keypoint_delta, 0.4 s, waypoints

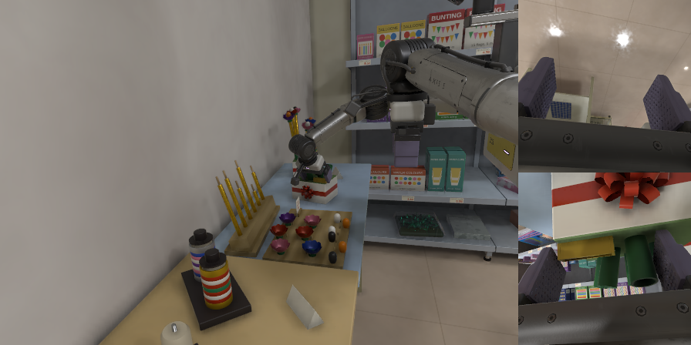R 186 418 1205, 34 82 46, -81 0 59, 94. L 268 184 621, 0 100 0, 34 0 94, 94. Base. Camera 525, -3 30 95, 100 9 0

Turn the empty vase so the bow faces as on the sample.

R483452480491509487512501498 L500500500 B500500500
